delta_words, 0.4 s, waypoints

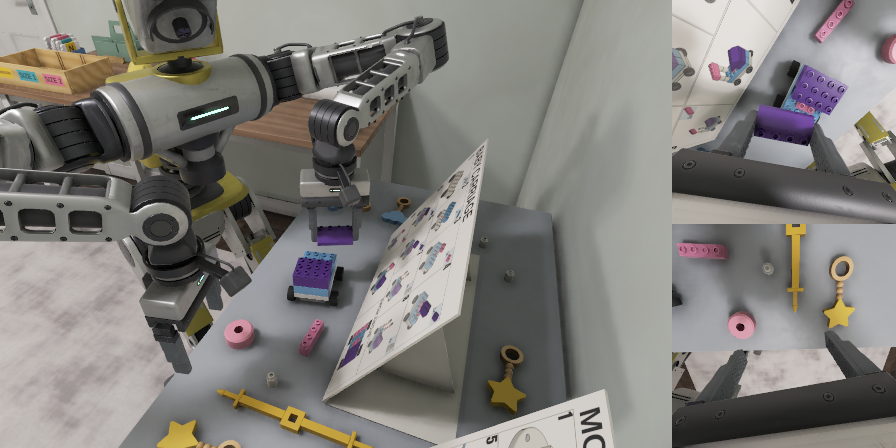R -191 462 357, 0 100 0, -16 0 -99, 98. L -1 450 563, 0 100 0, -100 0 -4, 63. Base. Camera 574, 0 61 80, 100 0 0

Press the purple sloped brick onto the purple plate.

R down 1 tipaway 0 L left 39 down 18 near 47 cw 11 close 10 B500500500
